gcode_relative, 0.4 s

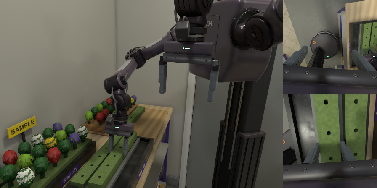R 456 -39 88, 10 17 -98, 86 -52 0, 49. L 332 260 417, 0 0 -100, 72 -70 0, 110. Base. Camera 566 690 546, -26 -93 -28, -96 26 2

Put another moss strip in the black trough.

T1 G91 G1 X-0.4 Y-0.8 Z-9.3 A0.0 B0.0 C0.0 S40.6
